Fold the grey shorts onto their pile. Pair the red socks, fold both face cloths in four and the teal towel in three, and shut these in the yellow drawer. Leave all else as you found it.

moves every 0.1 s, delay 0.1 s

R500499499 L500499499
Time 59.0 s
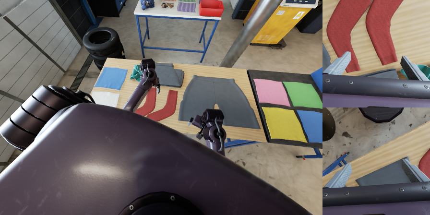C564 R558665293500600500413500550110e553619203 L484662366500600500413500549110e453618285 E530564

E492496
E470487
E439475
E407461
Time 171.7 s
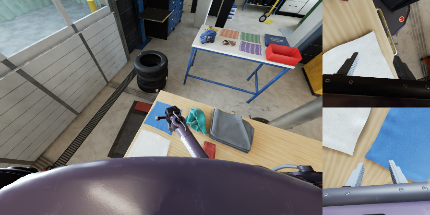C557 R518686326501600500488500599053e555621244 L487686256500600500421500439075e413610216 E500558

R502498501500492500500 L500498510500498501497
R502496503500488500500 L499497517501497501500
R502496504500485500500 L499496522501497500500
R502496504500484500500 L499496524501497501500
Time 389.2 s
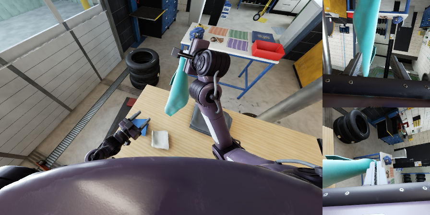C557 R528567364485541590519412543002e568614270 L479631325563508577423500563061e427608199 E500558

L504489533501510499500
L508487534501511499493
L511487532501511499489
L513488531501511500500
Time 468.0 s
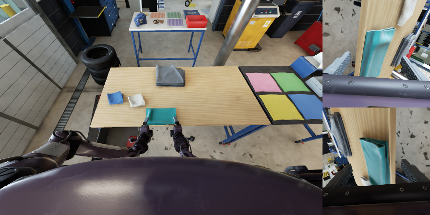C557 R525689333494556583498583444108e582617236 L480690333508555583490418556110e415604276 E500558

R497530513502503497500 L500527513501499510500
R499529508501502498500 L500527507501499507500
R500524503 L500523502
R500517500 L500518500
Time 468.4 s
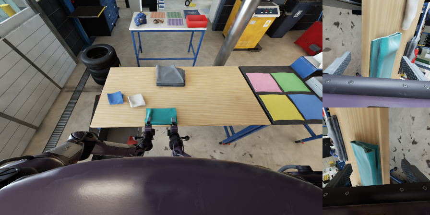C557 R524702338500554584500584446108e570620241 L480702339500554584500416554110e426609273 E500558

R501509499 L500509499
L500502499
hold
hold
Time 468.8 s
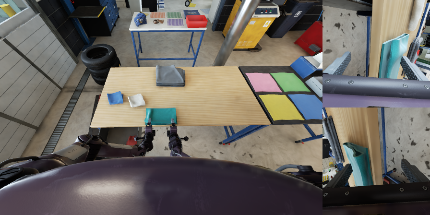C557 R524705338500554584500584446108e569621242 L480705339500554584500416554110e428610273 E500558

hold
hold
R500504499 L500503499
R500508499 L500507499
R500509499 L501509499
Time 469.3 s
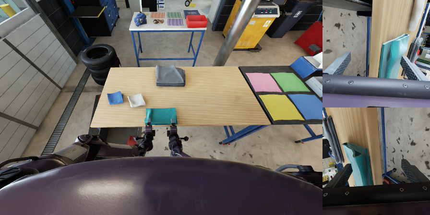C557 R524707338500554584500584446108e567621242 L479707339500554584500416554110e429611272 E500558

R499508499 L501508499499500500500
R500504499 L500505498
R500501499
hold
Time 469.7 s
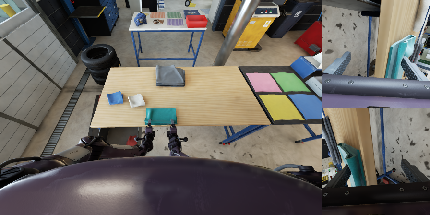C557 R524710338500554584500584446108e565621243 L480710339500555584500416555110e431612271 E500558

hold
hold
R500500499
R500501499
R500501499 L500500499
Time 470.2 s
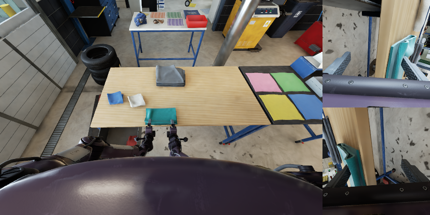C557 R524710338500554584500584446108e565621243 L480710339500555583500417555110e431612271 E500558

R500501499
R500502499
R500502500
R500502499
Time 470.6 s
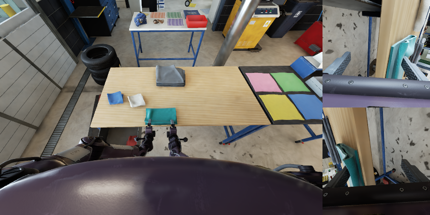C557 R524711338500554584500584446108e564621244 L480710339500555584500416555110e431612271 E500558

L500500499
R500501496 L500500496
R500502492 L500500492
R501502490 L500500491
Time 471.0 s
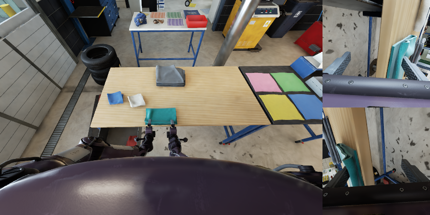C557 R523711337500554584500584446108e564621243 L480710337500555583500417555110e431612271 E500558

R501501489 L500499491
R501502489 L501499490
R501503489 L501500490
R500502489 L500500491
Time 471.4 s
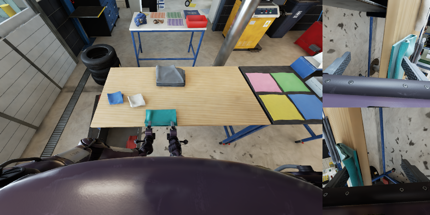C557 R524711334500554584500584446108e565621241 L480710334500555583500417555110e430613270 E500558

R500502489 L500500491
R500502489 L500500491
R500502489 L500500491
hold
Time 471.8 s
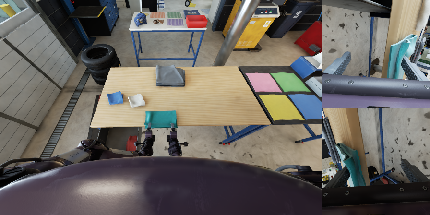C557 R524711330500553585500585447108e566621239 L480710330500555583500417555110e430613269 E500558

hold
hold
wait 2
R501501497499500499488 L500499499500500500486
R501496497498500499500 L500495499
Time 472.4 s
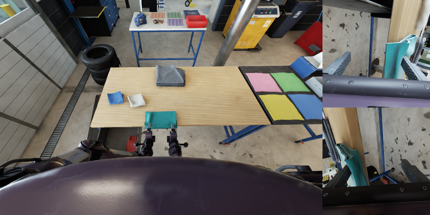C557 R524711330500553585500585447108e566621239 L480710330500555584500416555110e430613268 E500558

R501490498497500500472 L500492500501500501470
R501490500 L501491502
R501492502499500500476 L501491503500500500468
R500492504 L500492504
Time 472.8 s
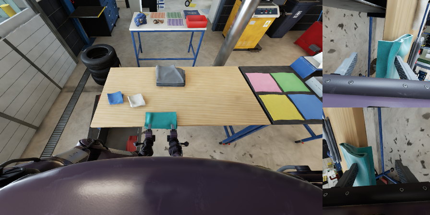C557 R524707330500555583500583445066e570621237 L480706331500554584500416554067e428612270 E500558

R500493504500500499482 L500493505500500500481
R500492505 L500492505
R500493504500500500484 L500492504500500500484
R500493505 L500493505
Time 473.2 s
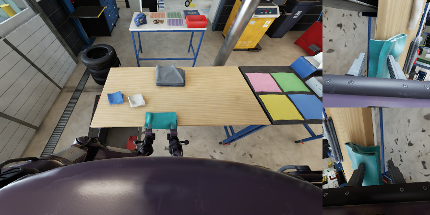C557 R524703333501555583501583445034e571620238 L480703333500554584500416554034e426611272 E500558

R500493504499499500487 L500494503500500500488
R500493504 L499493503
R500495503500500500490 L500494503500500500490
R500494503 L500494504
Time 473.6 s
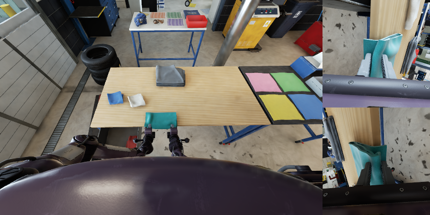C557 R524701335500555583501583445013e573620238 L480700335500554584500416554013e424609273 E500558

R500495502500500500493 L500495502500500500494
R501496502500500500494 L500496501500500500494
L500497501
hold
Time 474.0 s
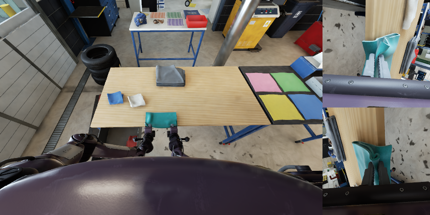C557 R524699335500555583501583445009e574620238 L480699336500555584500416555008e423609273 E500558

R500499500500500500495
hold
hold
hold
hold
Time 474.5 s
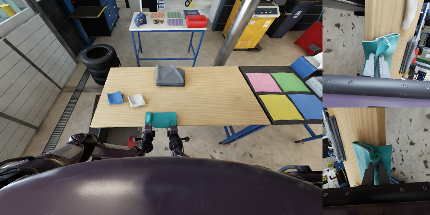C557 R524699335500556583501583444008e574620238 L480699336500555584500416555008e423609273 E500558

hold
R500498497502501501514 L500500497501500500514
R500498496504501501530 L501500495503500499530
R500498494504500500500 L501499494504500499500
R500499494505500500540 L500500493504500500540
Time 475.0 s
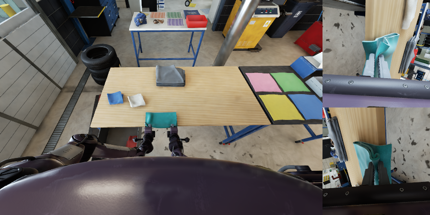C557 R524699334500553585500585447008e573620237 L480699334500552585499415552007e424610272 E500558

R500501492506500500540 L501502492506500501540
R500503491506500500540 L501503491507500501540
R500504493507500500538 L501504492507500500540
R500505496507500500538 L501505495507500500540
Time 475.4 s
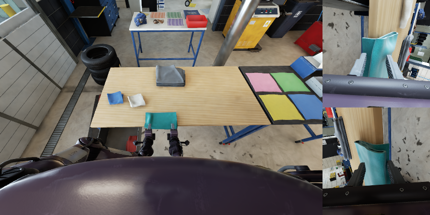C557 R524700331500545589500589455062e569621236 L480700331500545589500411545047e430613269 E500558

R500505502506500500500 L501505501506500500540
R500504508505500500513 L501504508505500500540
R500502512 L500502513502500500530
R500501513 L500500514e503497507
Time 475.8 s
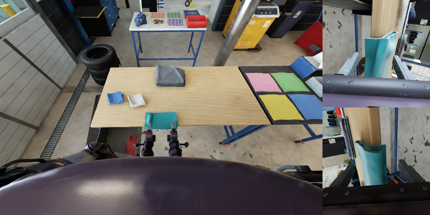C557 R524702334500537593500593463096e564621239 L481702334500537593500407537088e436615266 E500558

R500500509 L499500509e502497506
Le501499502
hold
hold
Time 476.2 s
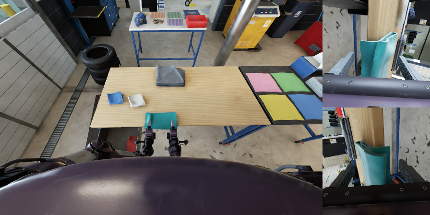C557 R524702336500537593500593463096e563621240 L480703337500537593500407537096e437615267 E500558

hold
L500499499
hold
hold
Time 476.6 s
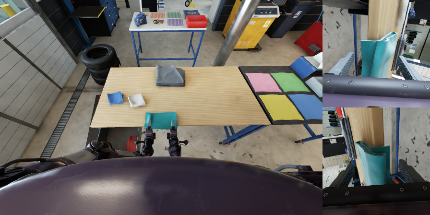C557 R524702337500537593500593463096e563621240 L480702337500538593500407538096e437615268 E500558

hold
R500497503502500500497 L500497504503500500500
R500494507504500500500 L501494507505500500492
R501492505505500500500 L501492504504500500500
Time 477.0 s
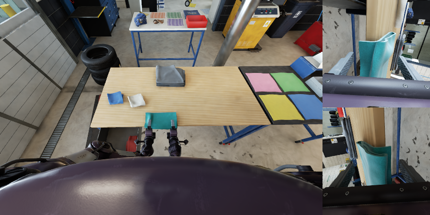C557 R524701338500535594500594465096e562621241 L480701338500534594500406534096e439615267 E500558

R501492500505500500500 L500491499504500500482
R500492494504500500500 L499492494504500500500
R500492491502500500475 L500493491503500500485
R501492490 L500492491
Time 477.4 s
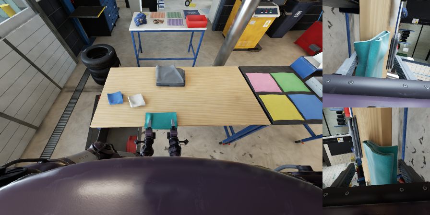C557 R524698337500530595500595470079e562621240 L481698337500529596500404529068e439616266 E500558

R501493491501500500479 L500492492500500500490
R500493494500500500500 L500492494
R500493497498500500492 L500493496499500500492
R500494500497500500500 L500494500497500500500
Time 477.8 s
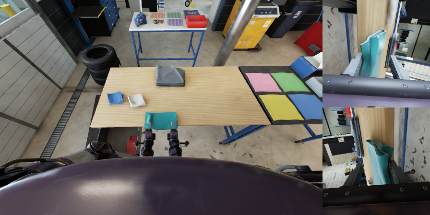C557 R524695334500531595500595469050e566621237 L480695334500530595500405530050e435615268 E500558

R500495502496500500496 L501495503496500500496
R500496505496500500500 L500497506496500500500
R500497508496500500500 L500499508495500500500
R500499510496500500500 L500499510495500500500
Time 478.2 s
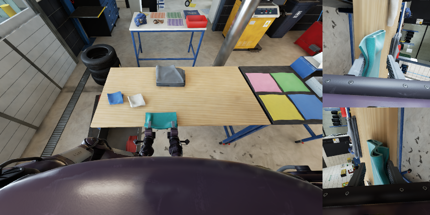C557 R524694337500537593500593463046e570621238 L480694337500537593500407537046e431612271 E500558

R500501509496500500500 L500500509496500500500
R500500505 L500500505
R500499501499500500497 L500499501500500500497
L500499498500500500500e501498504
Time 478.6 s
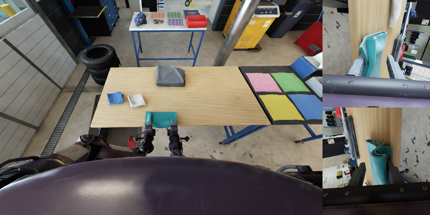C557 R524694339500541591500591459046e570621239 L480694339500540592500408540046e429611273 E500558

R500499499 Le500498504
hold
hold
hold
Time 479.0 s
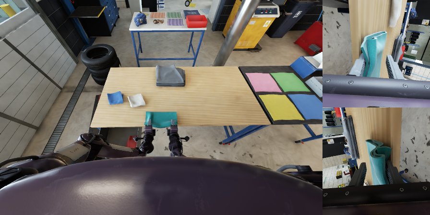C557 R524694339500541591500591459043e571621239 L480694339500540591500409540043e429610274 E500558

hold
R500500496500499501497 L500499496500500500497
R500500493 L500500493
R500501491500500500492 L501501491500500500492
R500501491500500500482 L501501490500500500482
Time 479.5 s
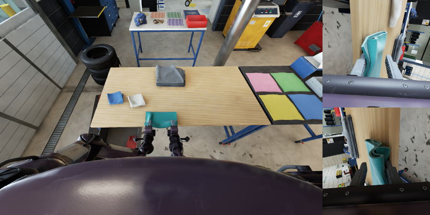C557 R524694337499541591500591459032e571620238 L480694337500541591500409541032e429611273 E500558

R500502492 L500502492
R500503493500500500490 L500503493500500500491
R500504494 L500503494
R500504495501500500494 L500503495500500500493
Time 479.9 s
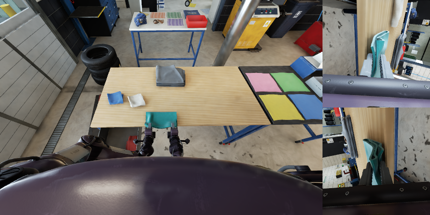C557 R524696335499541591500591459013e571620237 L481696334500541591500409541013e430612272 E500558

R501503496501500500494 L500503496500500500493
R500502497 L500503496
hold
hold
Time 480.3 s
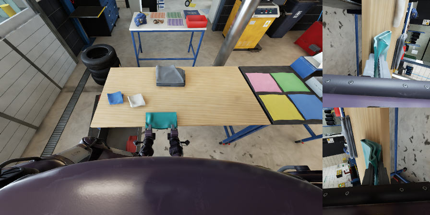C557 R524697333499540591500591460008e570621236 L480697333500541591500409541008e430612271 E500558

R501499499
hold
hold
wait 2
R500494499497500500500 L500494500498500500500
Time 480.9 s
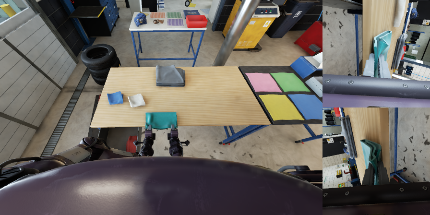C557 R524697333499540591500591460008e570621236 L480697333500541591500409541008e430612271 E500558

R500487500495501500500 L500487501495500500500
R500481503492501499500 L499482503492499500500
R500478505490500499500e520495504 L499478504490499500500
R500476507490500500500 L500476507490500500500
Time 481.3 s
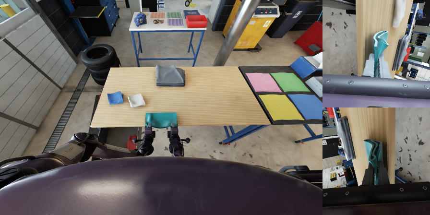C557 R524690335500551586500586449008e578619236 L480690335499551586499414551008e421606276 E500558

R500477508490500500500 L501476509490501500500
R500477510489500500500 L500477510489500500500
R500477513489500500500 L500478512489500500500
R500478514490500500500 L500478514490500500500
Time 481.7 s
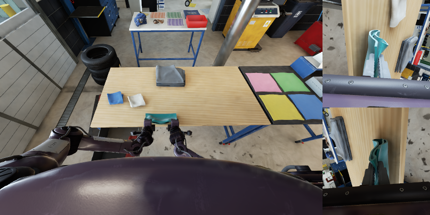C557 R524678340500566575500575434008e582618239 L480679340499565576500424565008e410599277 E500558

R501479515490500500500 L500479515490500500500
R501479516491500500500 L500480515491500499500
R500480517492500500500 L500480516492500499500
R500480517493500500500 L500480517492501500500
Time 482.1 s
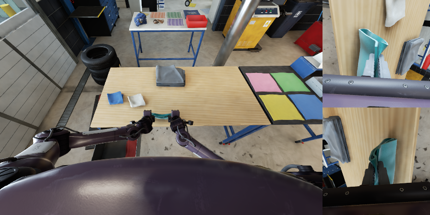C557 R524671347501574567500567426008e582618244 L481671347500574568499432574008e405598273 E500558

R499480517493500500500 L500480517492501500500
R500479515493500500500 L500480514493500500500
R500478512493500500500 L500478512494500500500
R500476509495500500500 L501476509495500500500
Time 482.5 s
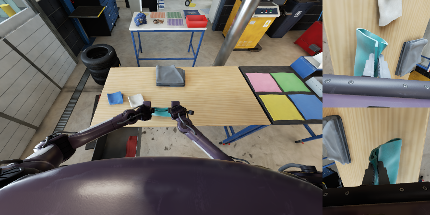C557 R524662354501581559500559419008e577618248 L480661354500580560499440580008e408603269 E500558

R500475507497500500500 L501475507496500500500
R500478505498500501500 L500478504
R501484502 L500484502499500501500
R500491500499500500500 L500492500
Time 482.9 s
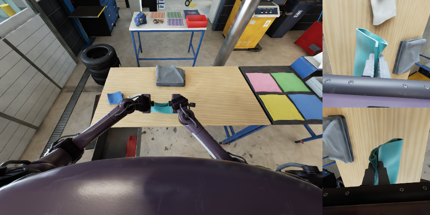C557 R524653357500583556500556417008e574619251 L480653357500583556500444583008e413607267 E500558

hold
hold
hold
hold
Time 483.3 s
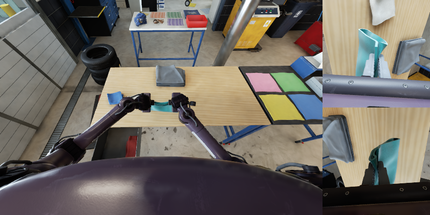C557 R524652357500583555500555417008e573619251 L480652357500583556500444583008e414608267 E500558

R501499499
L501498499
hold
L501499499
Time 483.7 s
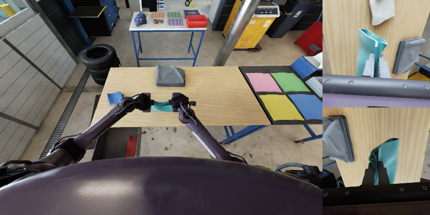C557 R524652357500583556500556417008e573619251 L480652357500583556500444583008e414608267 E500558

L501499499499500500500
hold
hold
hold
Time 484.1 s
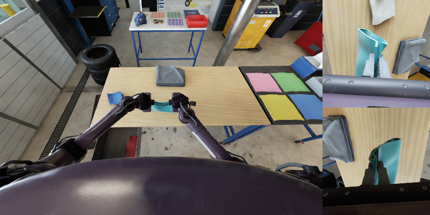C557 R524652357500583556500556417008e573619251 L481652357500583556500444583008e415608267 E500558

hold
hold
hold
hold
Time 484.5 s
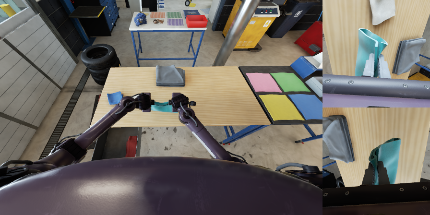C557 R524652357500583556500556417008e573619251 L481652357500583556500444583008e415608267 E500558

hold
B500500501
B501498505
B502496511
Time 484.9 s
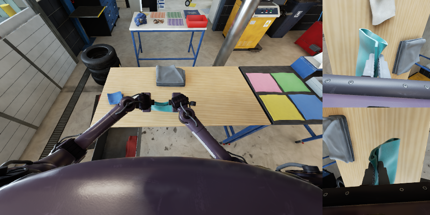C557 R524652357500583556500556417008e574619252 L481652357500583556500444583008e415608267 E500558

B503493518
L501500499 B505490525
B506488532
B507486538
